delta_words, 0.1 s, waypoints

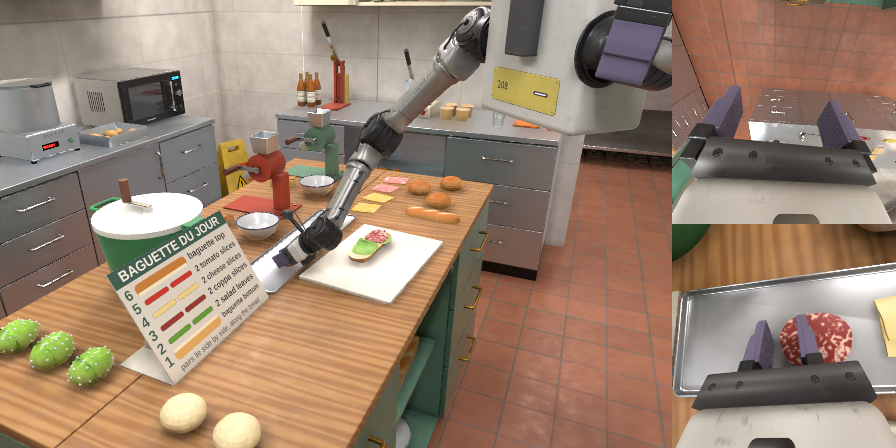R -166 704 1322, -74 59 32, 38 -3 92, 30. L 284 69 523, -15 99 4, 53 5 85, 94. Base. Camera 732, 0 41 91, 100 1 0

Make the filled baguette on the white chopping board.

R right 1 down 3 away 1 tipnear 1 cw 1 close 30 L right 0 B500500500
